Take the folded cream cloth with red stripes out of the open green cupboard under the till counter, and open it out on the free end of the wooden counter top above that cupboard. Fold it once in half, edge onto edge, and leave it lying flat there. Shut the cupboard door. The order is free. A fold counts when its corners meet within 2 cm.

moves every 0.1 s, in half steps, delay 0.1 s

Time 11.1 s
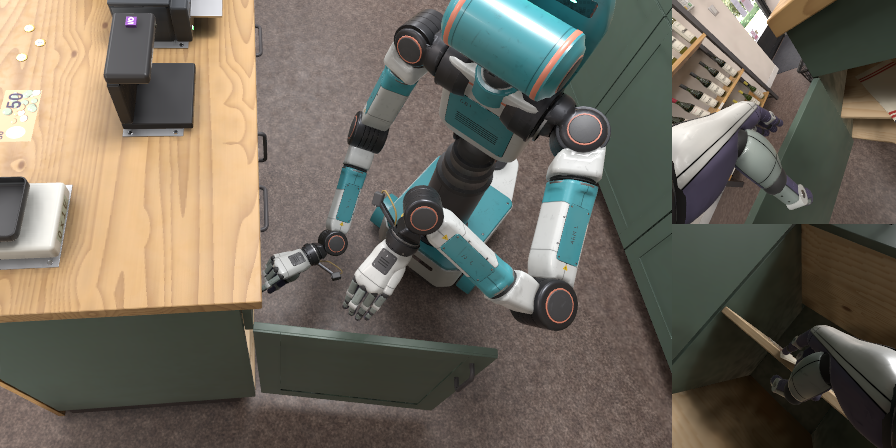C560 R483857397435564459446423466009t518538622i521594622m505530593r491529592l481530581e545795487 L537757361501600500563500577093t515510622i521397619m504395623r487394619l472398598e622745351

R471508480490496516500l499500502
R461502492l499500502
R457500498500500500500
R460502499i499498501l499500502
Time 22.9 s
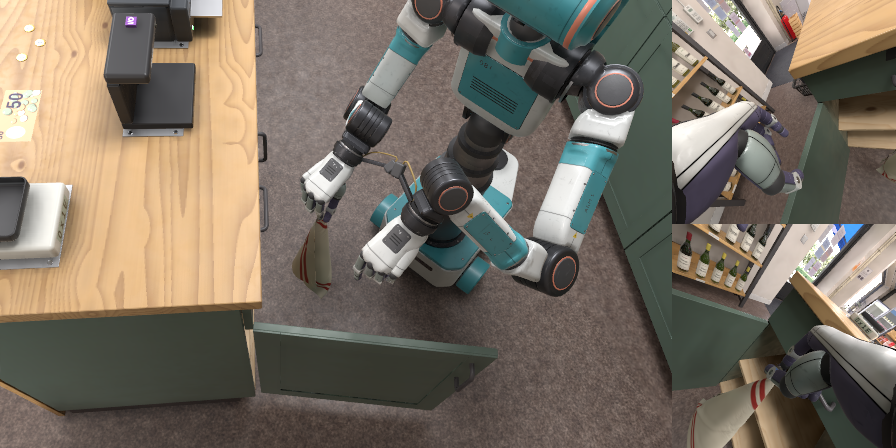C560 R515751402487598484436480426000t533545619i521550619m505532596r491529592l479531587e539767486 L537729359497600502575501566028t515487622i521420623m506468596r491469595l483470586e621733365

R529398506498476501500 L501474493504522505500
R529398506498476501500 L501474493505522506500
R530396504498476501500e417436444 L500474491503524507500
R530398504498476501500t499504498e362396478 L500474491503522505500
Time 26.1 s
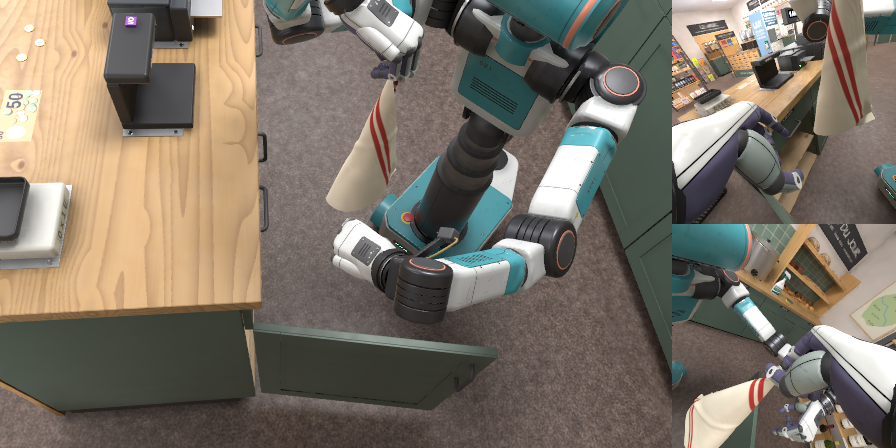C560 R534649400516598493593482467000t534546618i521549619m505532596r491529592l479531587e496670456 L529706360515590541581513443028t515487622i521420623m506468596r491469595l483470586e603700361

R502492499e506488495 Le495490503
hold
hold
hold
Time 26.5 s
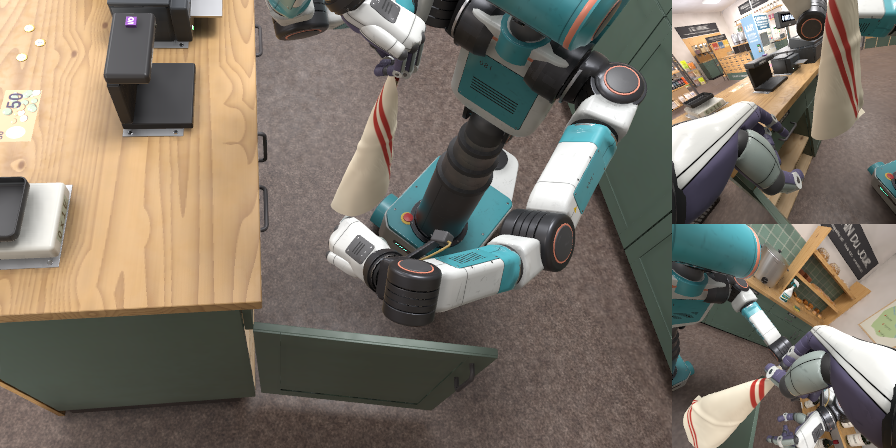C560 R535649400516599494594483470000t534546618i521549619m505532596r491529592l479531587e497669456 L528706360516590541580513441028t515487622i521420623m506468596r491469595l483470586e602699361

hold
hold
Lt500499500i500504501
Li501504501
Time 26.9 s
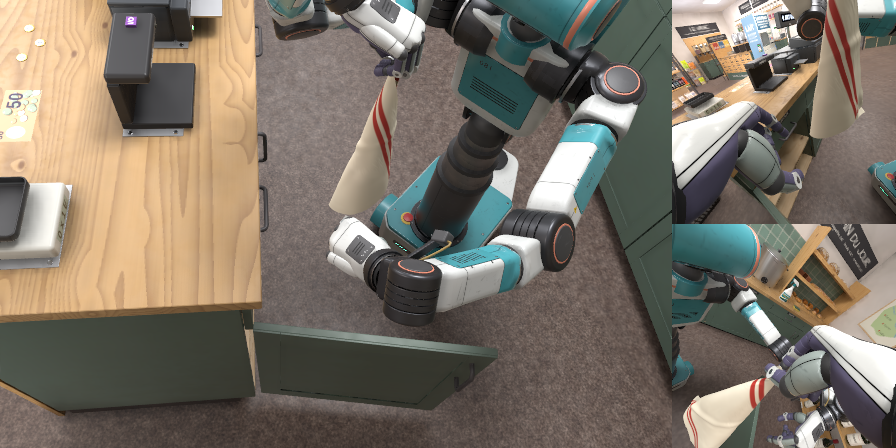C560 R535649400516599494594483470000t534546618i521549619m505532596r491529592l479531587e497669456 L528706360516590541580513441028t515487622i521420623m506468596r491469595l483470586e602699361

Li501504500
Li501504500
Li500504500
Li500504500
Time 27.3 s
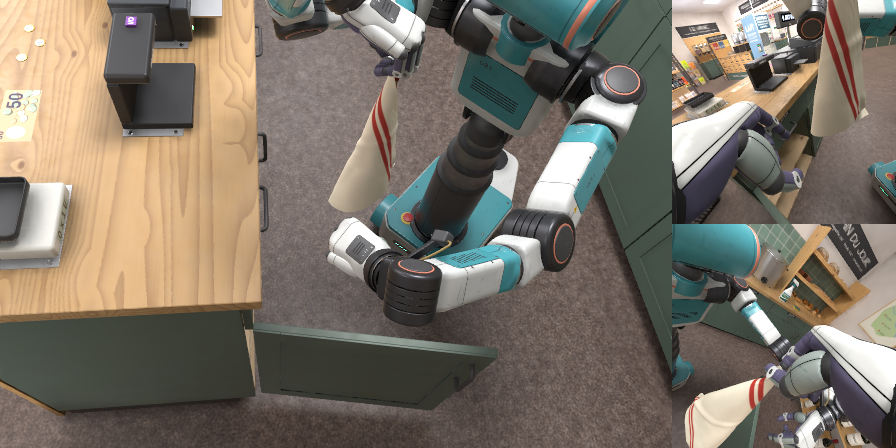C560 R535649400516598494594483470000t534546618i521549619m505532596r491529592l479531587e497669456 L528706360516590541580513441024t515486622i522426624m506468596r491469595l483470586e602699361

Li500504500
Li500504500
Li499504500
Li499504500
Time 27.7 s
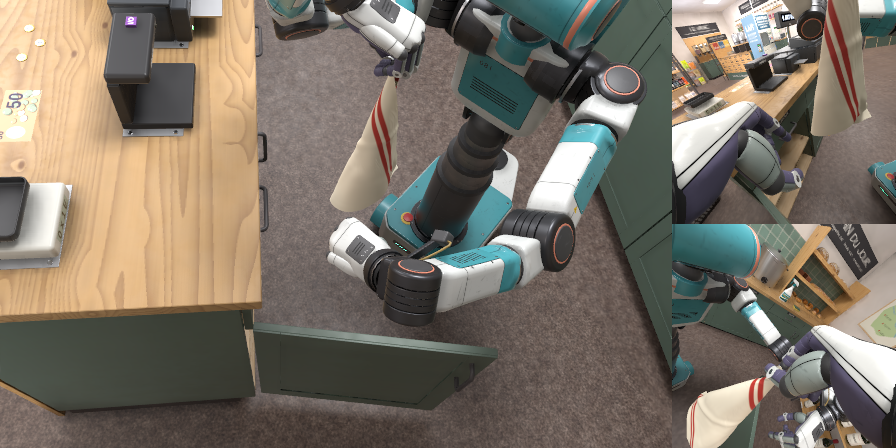C560 R535649400516598494594483470000t534546618i521549619m505532596r491529592l479531587e497669456 L528706360516590541580513441021t515486622i522431624m506468596r491469595l483470586e602699361

Li499506499
Li500507499
hold
Li500504499
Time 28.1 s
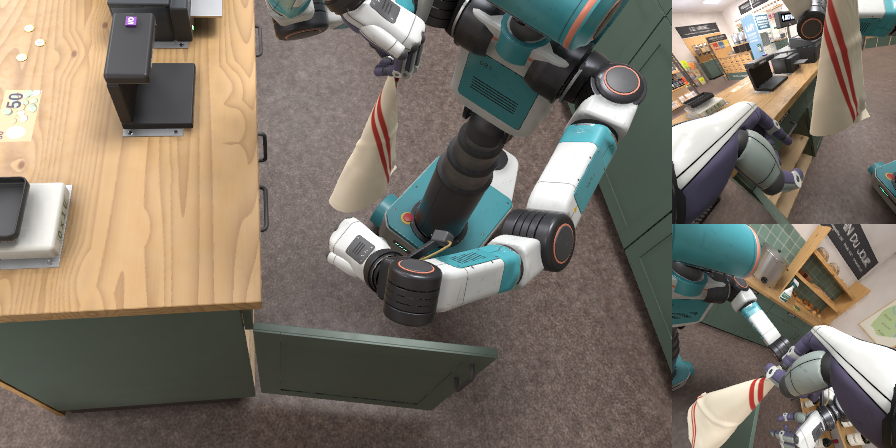C560 R535649400516598494594483470000t534546618i521549619m505532596r491529592l479531587e497669456 L528706360516590541580513441018t515486622i521438623m506468596r491469595l483470586e602699361

hold
Li500501500
Li500503500
Li500502500
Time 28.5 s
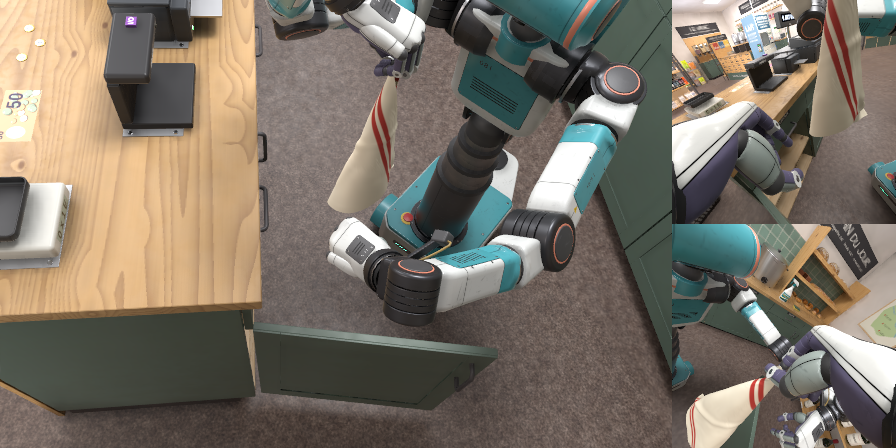C560 R535649400516598494594483470000t534546618i521549619m505532596r491529592l479531587e497669456 L528706360516590541580513441017t515486622i521440622m506468596r491469595l483470586e602699361

Li500499500
hold
hold
hold
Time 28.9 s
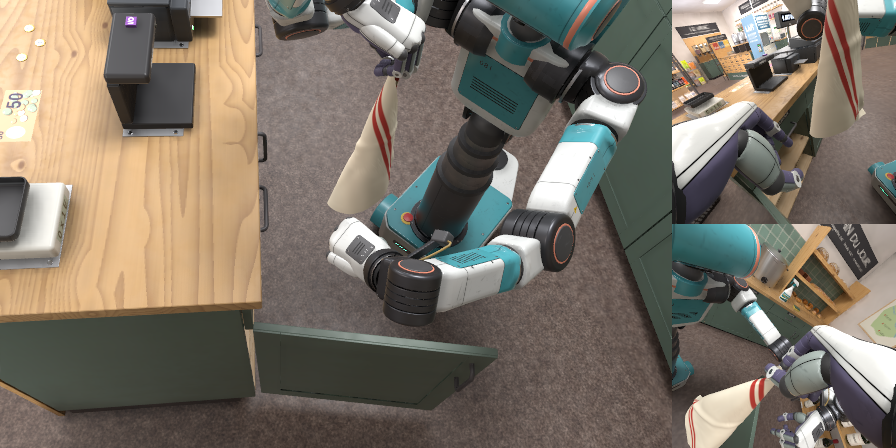C560 R535649400516598494594483470000t534546618i521549619m505532596r491529592l479531587e497669456 L528706360516590541580513441017t515486622i521440622m506468596r491469595l483470586e602699361

hold
hold
hold
hold
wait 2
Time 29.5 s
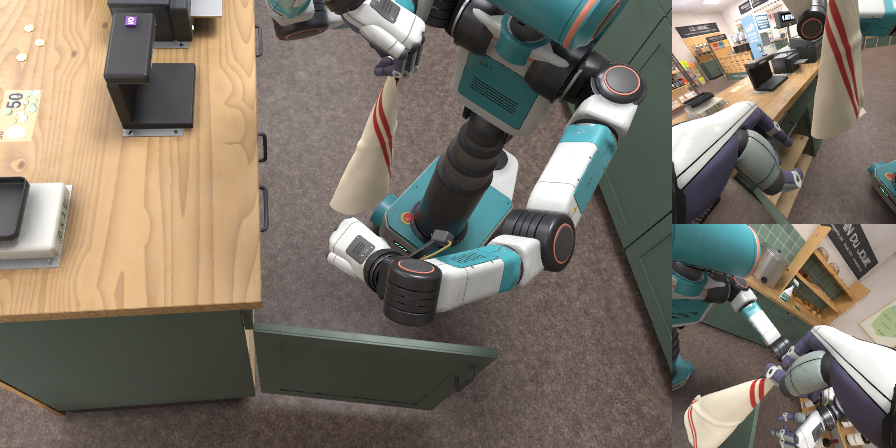C560 R535649400516598494594483470000t534546618i521549619m505532596r491529592l479531587e497669456 L528706360516590541580513441017t515486622i521440622m506468596r491469595l483470586e602699361

hold
hold
hold
hold
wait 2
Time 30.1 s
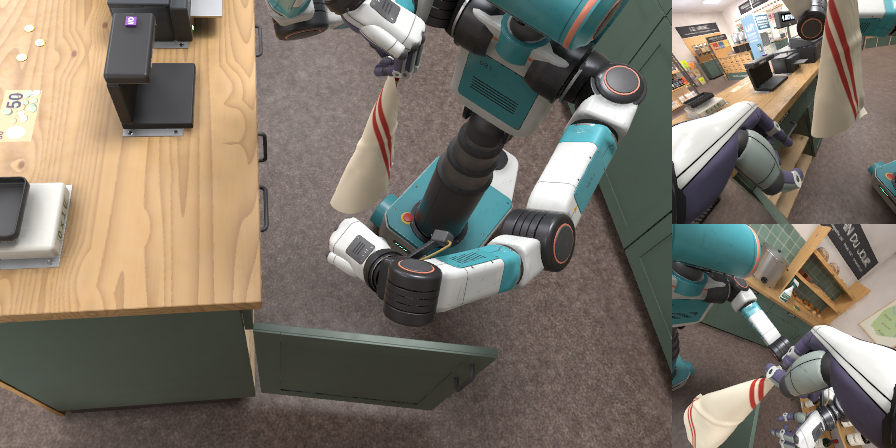C560 R535649400516598494594483470000t534546618i521549619m505532596r491529592l479531587e497669456 L528706360516590541580513441017t515486622i521440622m506468596r491469595l483470586e602699361

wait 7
Lt500495500i500496501
Lt500484500i499496501
Li499494501
Lt500486500i499494501
Li500494501
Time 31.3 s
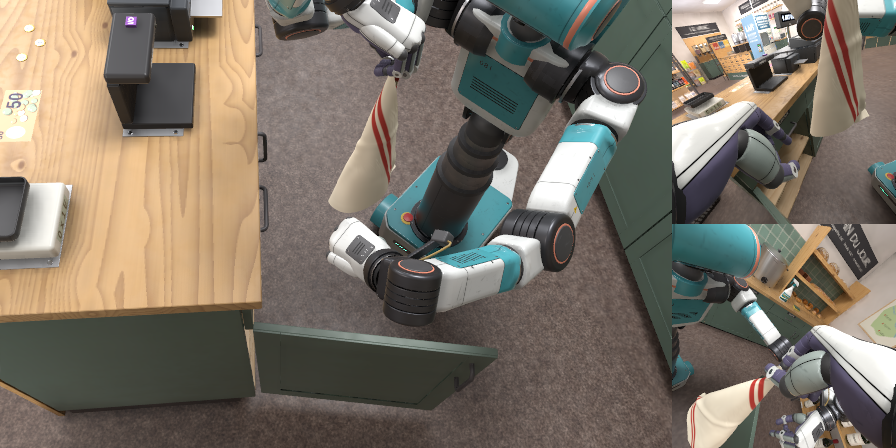C560 R535649400516598494594483470000t534546618i521549619m505532596r491529592l479531587e497669456 L528706360516590541580513441005t515471622i520433623m506468596r491469595l483470586e602699361

Li500494501
Li500494500
Li500494500
Li500494500
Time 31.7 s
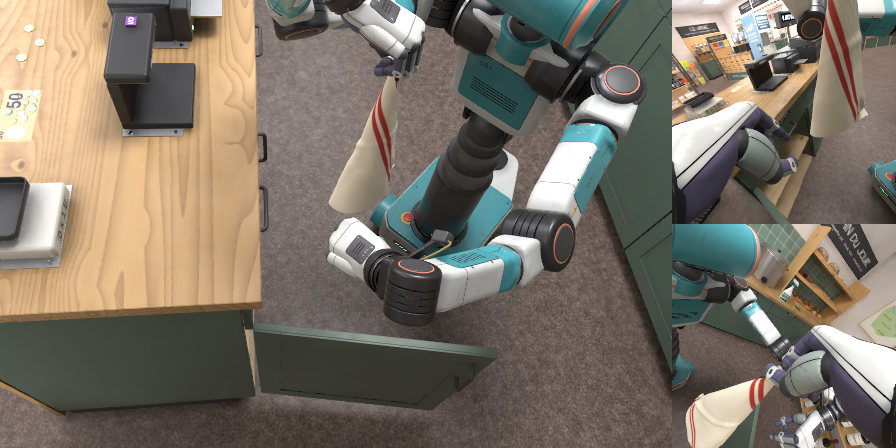C560 R535649400516598494594483470000t534546618i521549619m505532596r491529592l479531587e497669456 L528706360516590541580513441006t515468623i520427624m506468596r491469595l483470586e602699361

Li500494500
Li500494500
Li500494500
Li501494500
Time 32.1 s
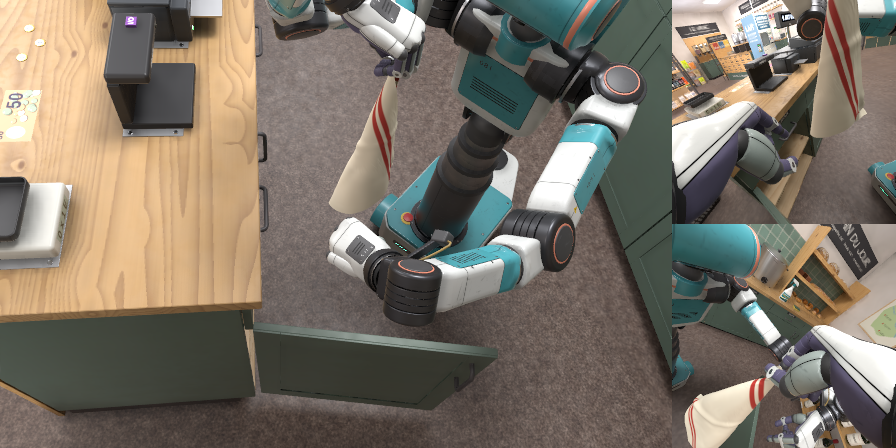C560 R535649400516598494594483470000t534546618i521549619m505532596r491529592l479531587e497669456 L528706360516590541580513441009t515468623i520420624m506468596r491469595l483470586e602699361

L503500501501498502500i501494500
L515504504503490512500i500494499
L529508506506484523500i500495499
L537510509507480530500
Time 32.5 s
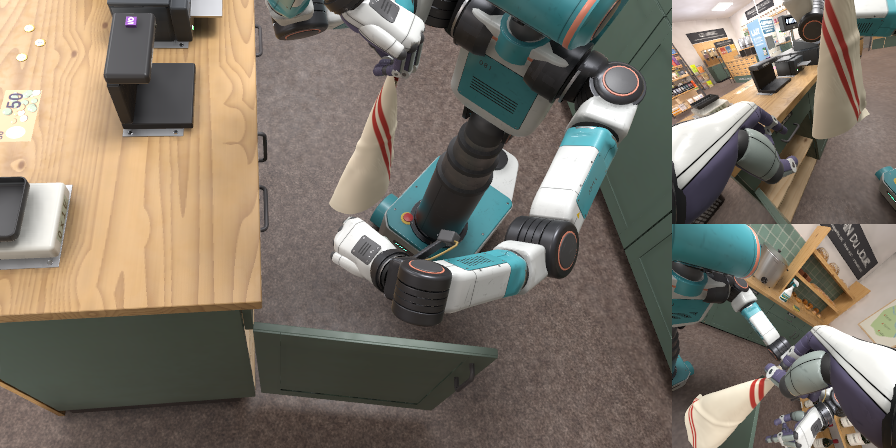C560 R535649400516598494594483470000t534546618i521549619m505532596r491529592l479531587e497669456 L531707361505590544582521447013t515468622i521412623m506468596r491469595l483470586e609707359

L536510512507480530500
L537510514509480529500
L537510514509480529500
L536512512506480528500
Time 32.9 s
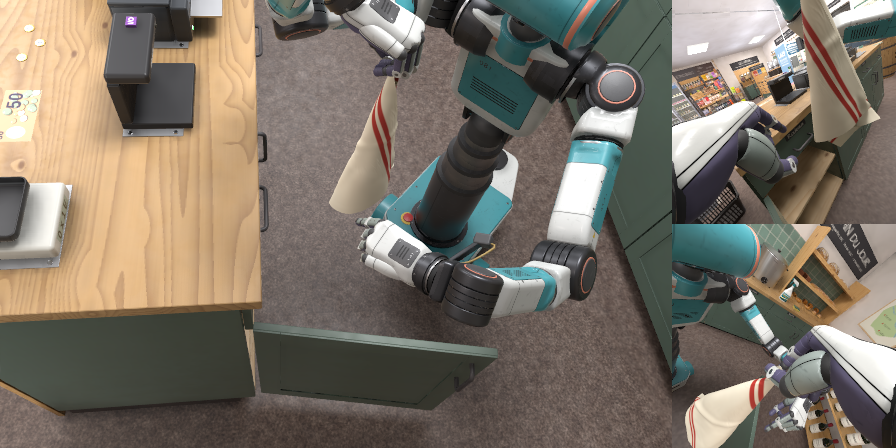C560 R535649400516598494594483470000t534546618i521549619m505532596r491529592l479531587e497669456 L538709363478585547582543462014t515468622i521410623m506468596r491469595l483470586e627725359

L536512512506480528500
L536512512507480530500
L535512513507480530500
L535512514509480529500
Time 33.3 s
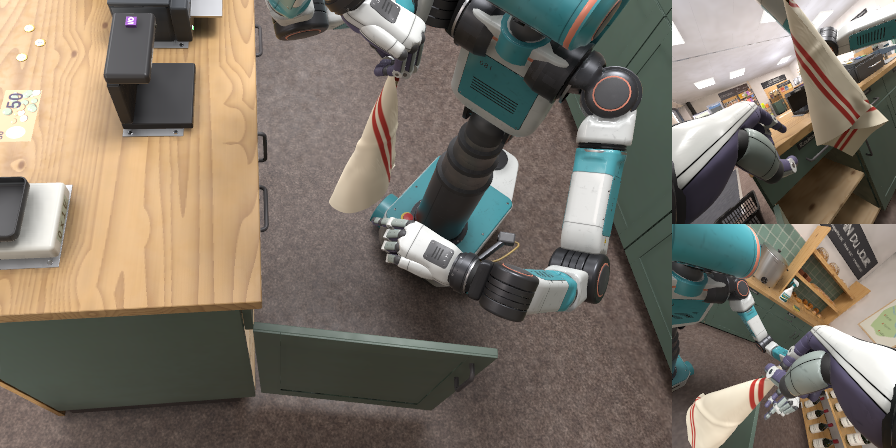C560 R535649400516598494594483470000t534546618i521549619m505532596r491529592l479531587e497669456 L545712366452575545575562477014t515468622i521410623m506468596r491469595l483470586e642740366

L535512514509480529500
L534514515506480528500
L530514517506480528500
L528512518507480530500
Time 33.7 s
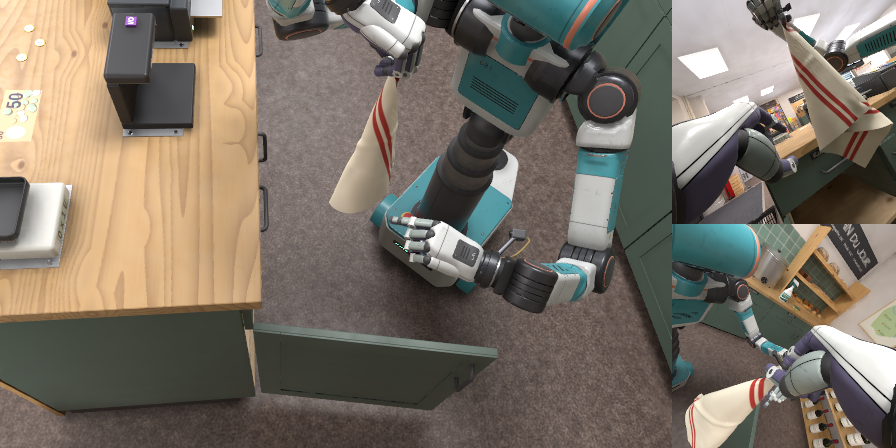C560 R535649400516598494594483470000t534546618i521549619m505532596r491529592l479531587e497669456 L551714369431560539563578492014t515468622i521410623m506468596r491469595l483470586e654753379

L525510521507482530500
L524512528506488532500
L522512534503492534500
L519512537501492535500
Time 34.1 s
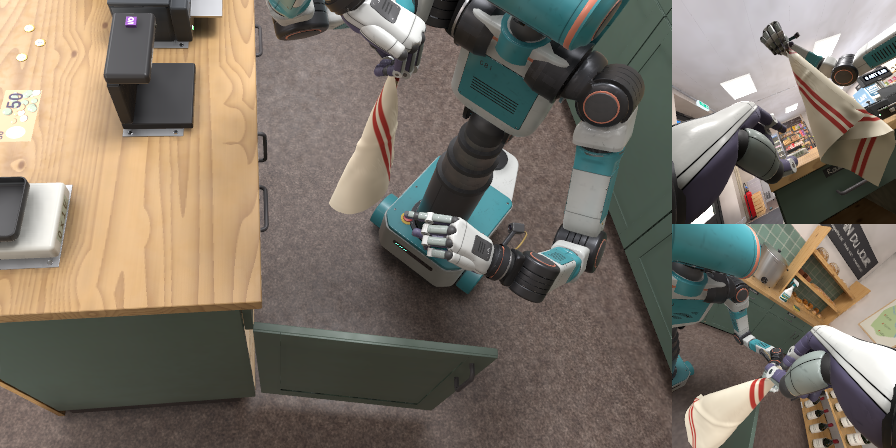C560 R535649400516598494594483470000t534546618i521549619m505532596r491529592l479531587e497669456 L556716374414539533542591501014t515468622i521410623m506468596r491469595l483470586e658765398

L517510541501492535500
L513510542503494536500e491530595
L511508543503494536500e496520586
L511510543501494535500e491516586
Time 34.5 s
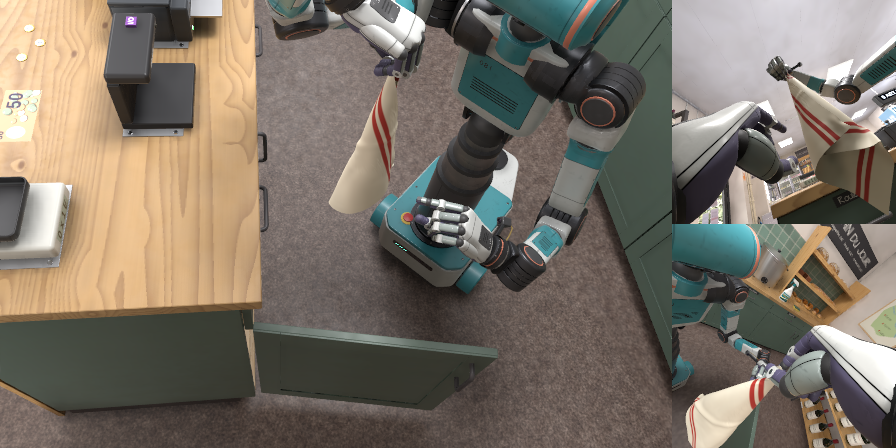C560 R535649400516599494594483470000t534546618i521549619m505532596r491529592l479531587e497669456 L559717383405514528516599504014t515468622i521410623m506468596r491469595l483470586e656772420

L511510543501494535500e487512586
L509510542501492535500e484506580
L508508540501492535500e481502573
L505508535501494535500e476500562
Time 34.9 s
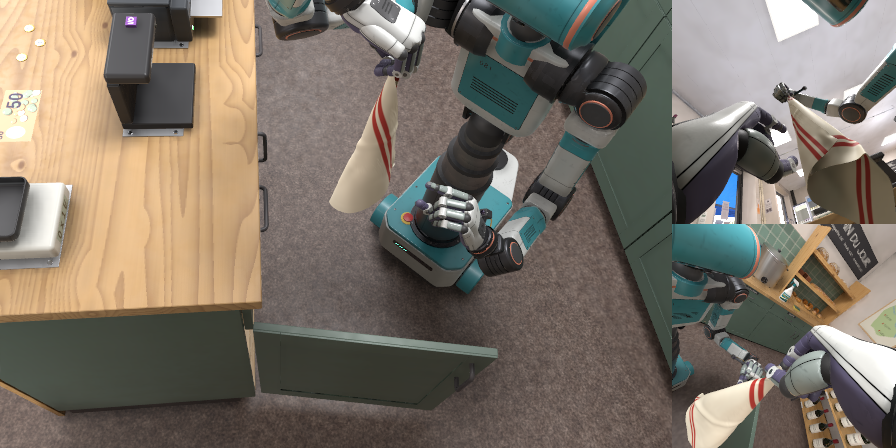C560 R535649400516599494594483470000t534546618i521549619m505532596r491529592l479531587e497669456 L561718392403488522489599505014t515468622i521410623m506468596r491469595l483470586e653774438

L500508533503494534500e474498549
L484506541503494530500e479498536
L469504547502496523500e483498525
L463504544503496521500e477498517
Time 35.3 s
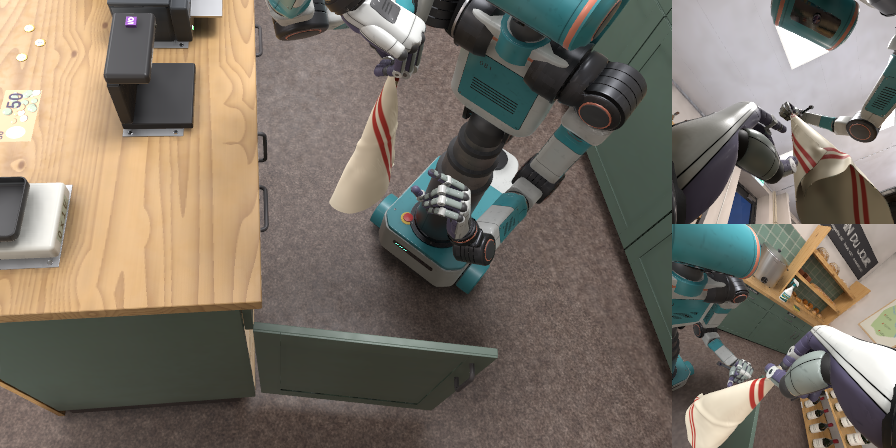C560 R535649400516599494594483470000t534546618i521549619m505532596r491529592l479531587e497669456 L559719399407468518469595506014t515468622i521410623m506468596r491469595l483470586e649773445

L463502535505496520500e471498513
L476500520e480498505
L492500506499500503500e493500499
Le501500497
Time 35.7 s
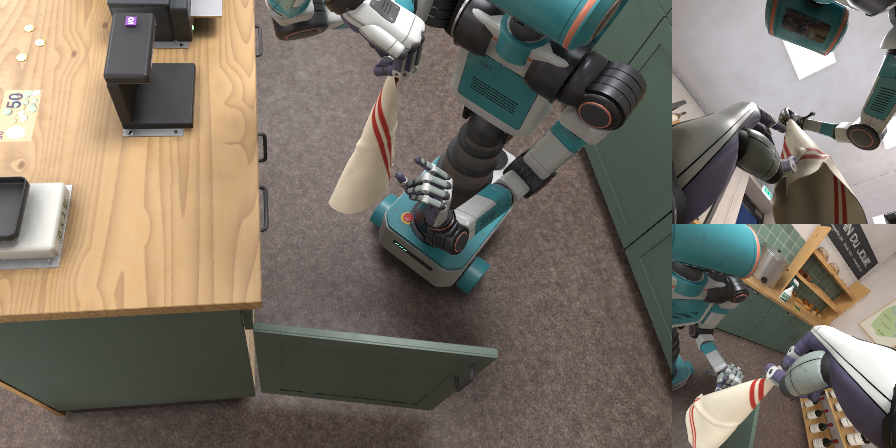C560 R535649400516598494594483470000t534546618i521549619m505532596r491529592l479531587e497669456 L553719405411458515458591508014t515468622i521410623m506468596r491469595l483470586e644773449

L500500500500500500500
hold
hold
L489498501e501504484
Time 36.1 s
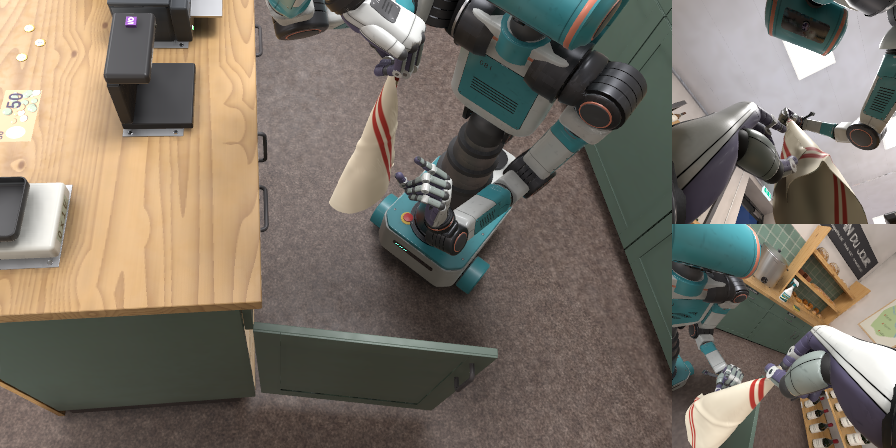C560 R535649400516599494594483470000t534546618i521549619m505532596r491529592l479531587e497669456 L553719405411457515458590507014t515468622i521410623m506468596r491469595l483470586e644773448

L478498499e501506469
L471498498e497504464
L471500498e495502465
L471500498e494502463
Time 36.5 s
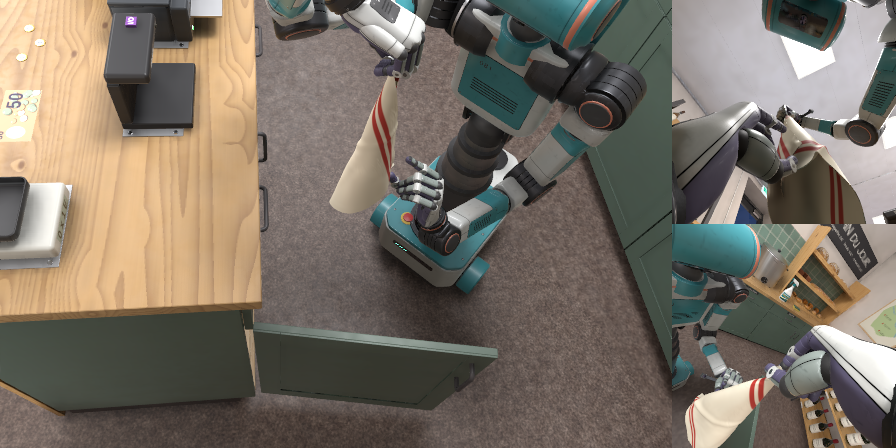C560 R535649400516599494594483470000t534546618i521549619m505532596r491529592l479531587e497669456 L547719405411457515458590507014t515468622i521410623m506468596r491469595l483470586e643774441

L471500498e491502467
L471498500e486500475
L473498499e486500480
L485500500e491500486
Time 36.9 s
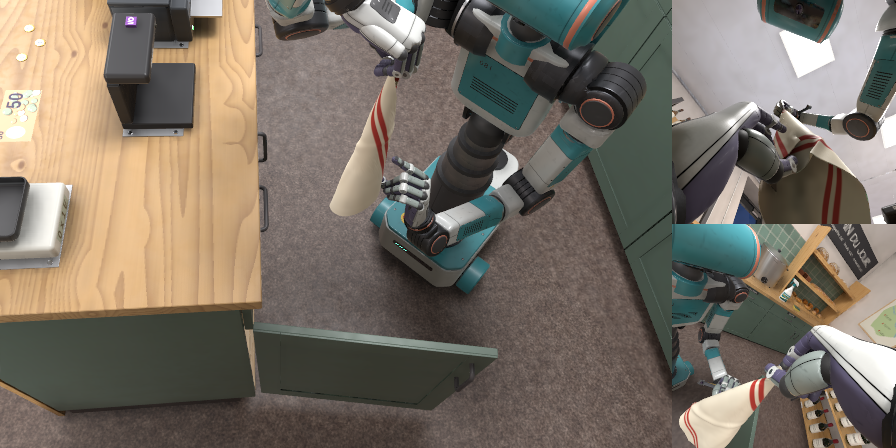C560 R535649400516599494594483470000t534546618i521549619m505532596r491529592l479531587e497669456 L541719405411457515458590507014t515468622i521410623m506468596r491469595l483470586e640774435

L496500500
hold
hold
hold
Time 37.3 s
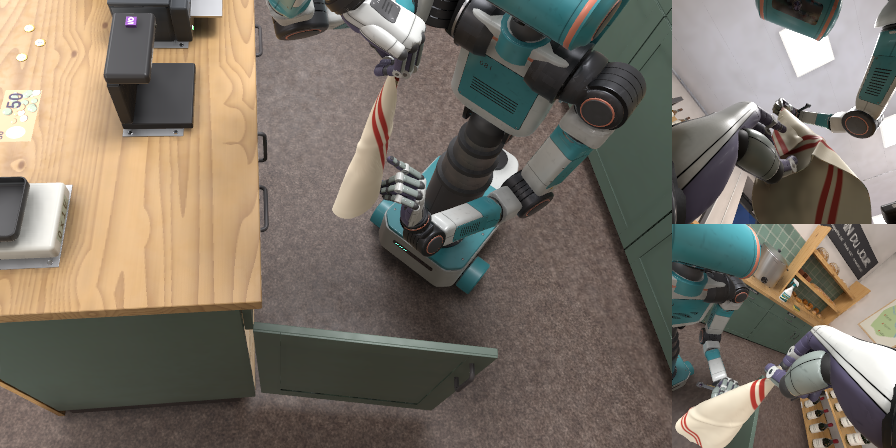C560 R535649400516598494594483470000t534546618i521549619m505532596r491529592l479531587e497669456 L540719405411457515458590507014t515468622i521410623m506468596r491469595l483470586e640774435

hold
hold
L501490502
L500484504
L499482507
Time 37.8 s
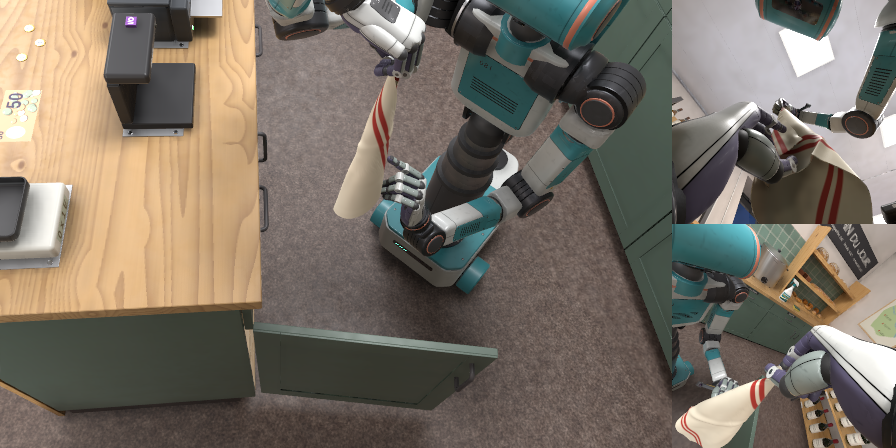C560 R535649400516599494594483470000t534546618i521549619m505532596r491529592l479531587e497669456 L540718405411457515458590507014t515468622i521410623m506468596r491469595l483470586e640774435

L500482509
L501484511
L501486513
L500492509
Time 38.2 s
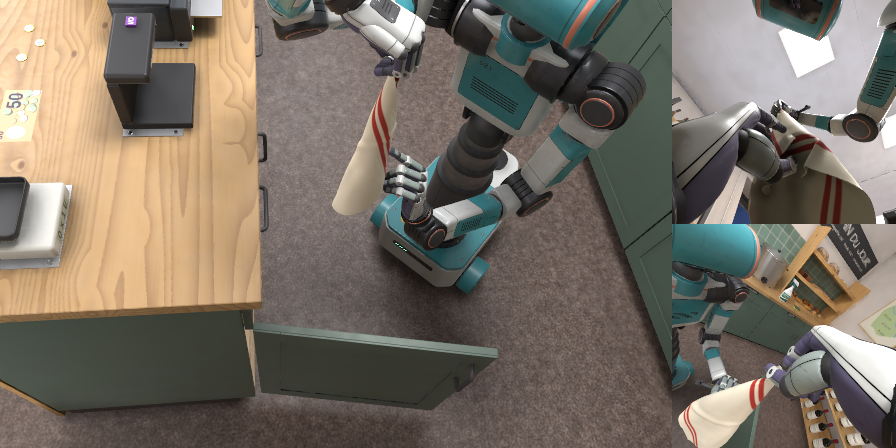C560 R535649400516598494594483470000t534546618i521549619m505532596r491529592l479531587e497669456 L540715407411457515458590507014t515468622i521410623m506468596r491469595l483470586e640774436

hold
hold
hold
hold
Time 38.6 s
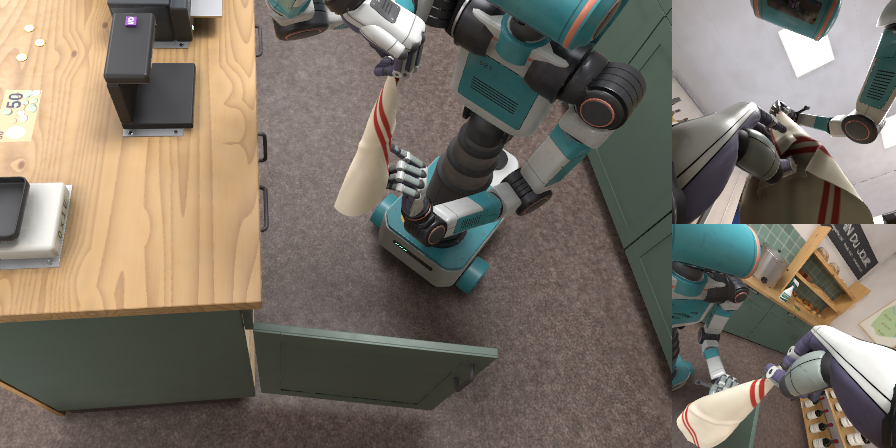C560 R535649400516599494594483470000t534546618i521549619m505532596r491529592l479531587e497669456 L540714408411457515458590507014t515468622i521410623m506468596r491469595l483470586e640774436

hold
hold
hold
hold
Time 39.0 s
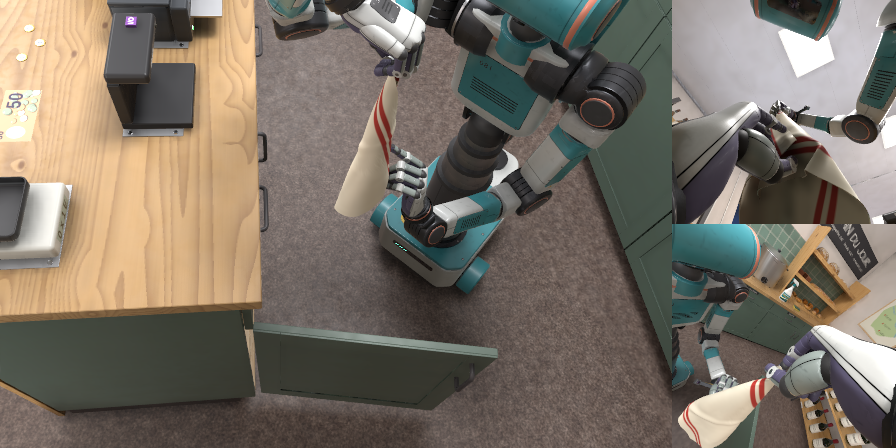C560 R535649400516599494594483470000t534546618i521549619m505532596r491529592l479531587e497669456 L540714408411457515458590507014t515468622i521410623m506468596r491469595l483470586e640774436

hold
hold
hold
hold
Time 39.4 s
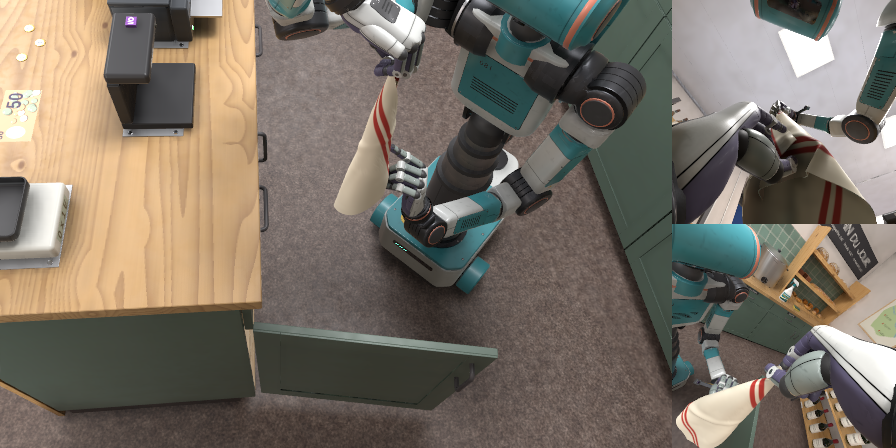C560 R535649400516599494594483470000t534546618i521549619m505532596r491529592l479531587e497669456 L540714408411457515458590507014t515468622i521410623m506468596r491469595l483470586e640774436

hold
Lt500496499m500502496l501500498
Lt500494500m500505493r501505493l501501497
Lm500505493l501501497
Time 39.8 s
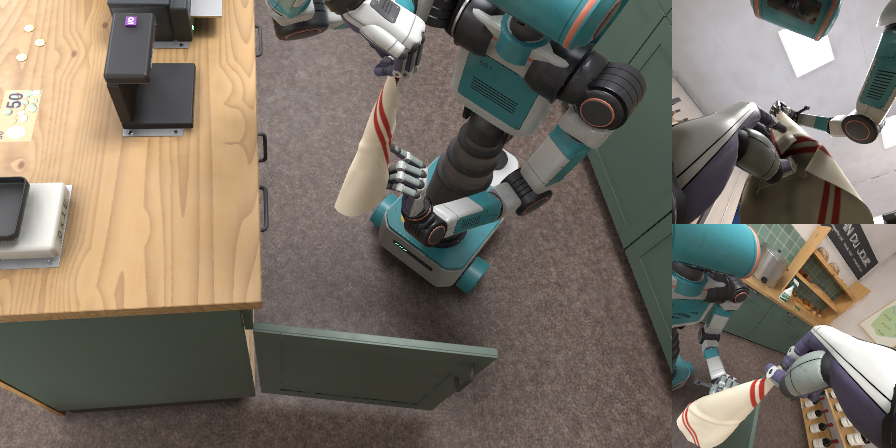C560 R535649400516599494594483470000t534546618i521549619m505532596r491529592l479531587e497669456 L540714408411457515458590507013t515467622i521410623m506468595r491470594l483470584e640774436

Lm500504493r500505493l501501497
Lm500504493r500504493l501500497
Lm500504493
Lm500504493r500502495l502500498
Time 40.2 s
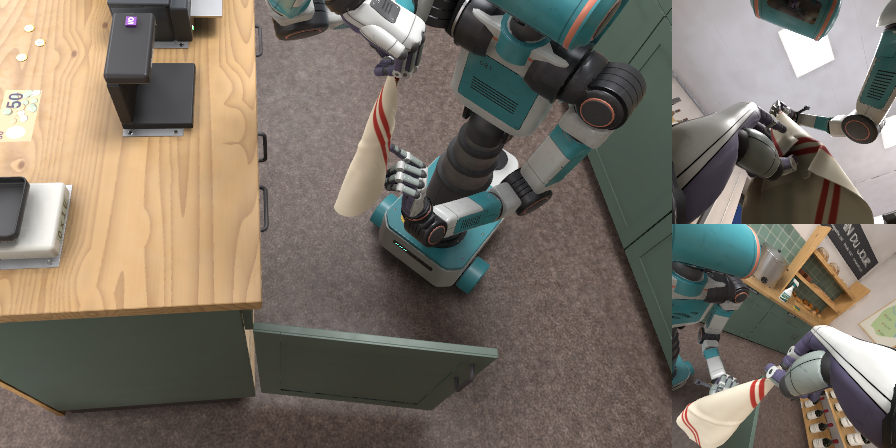C560 R535649400516599494594483470000t534546618i521549619m505532596r491529592l479531587e497669456 L540714408411457515458590507011t516467623i521410623m505470592r492475587l483472578e640774436

Lr500502495l501500498
Lm500503494l501499498
Lm500503494r500501496l501499498
Lr500501496l501499498
Lm500502494l501499498
Lt500487496r500500496l501499498
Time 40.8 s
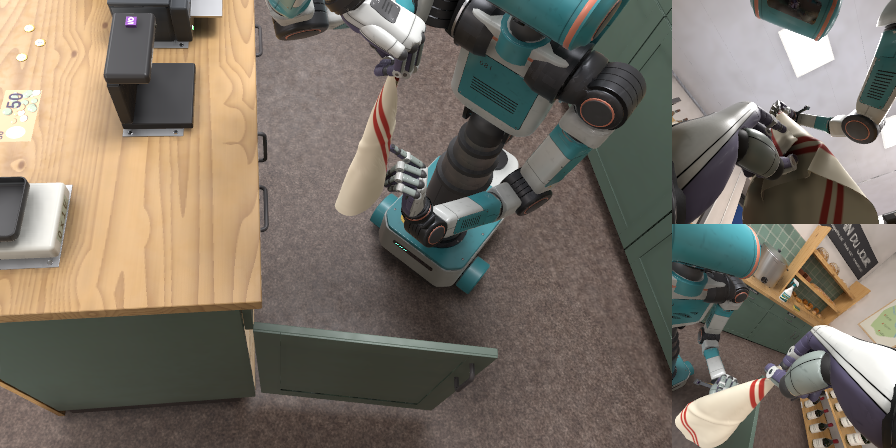C560 R535649400516599494594483470000t534546618i521549619m505532596r491529592l479531587e497669456 L540714408411457515458590507010t516466623i521410623m505471589r492476582l483472573e640774436

Lt501485494i501510501m501502494l501499498
Lt501486495i502509501m501502494r500500497l501500497
Lt500491496i502510501r500500497l501500497
Li501510500m500502494r500500497l501500497
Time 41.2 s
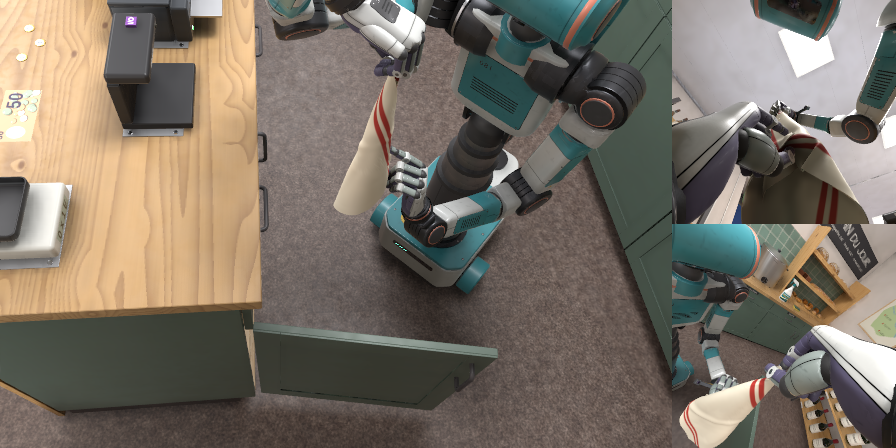C560 R535649400516598494594483470000t534546618i521549619m505532596r491529592l479531587e497669456 L540714408411457515458590507000t519454619i523419624m505471585r492476578l483472569e640774436

Li500510500r500500497
Li499510499r500500497l500499498
Li499510499m500501495r500500497l500499498
Li499510499r500500497l500499498
